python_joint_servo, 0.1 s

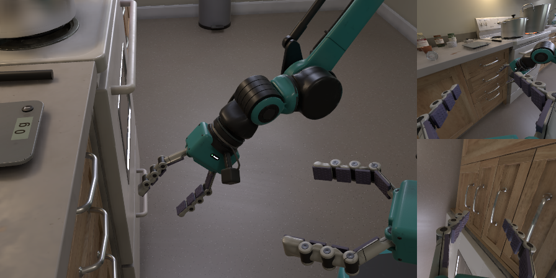R joints -16 51 141 -10 49 109, 758 -1 739, 67 5 -74, 74 0 67, 80. L joints 29 26 154 76 63 102, 591 237 930, 81 -54 -22, -53 -84 10, 116. Torso joints 18. Camera 752 626 1322, -10 -81 -58, -99 12 0
right.servo_j([-0.284, 0.891, 2.469, -0.179, 0.853, 1.900])
right.gripper.move(0.080)
left.servo_j([0.507, 0.455, 2.679, 1.319, 1.102, 1.784])
left.gripper.move(0.116)
torso.move(0.018)

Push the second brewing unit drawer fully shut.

finish()
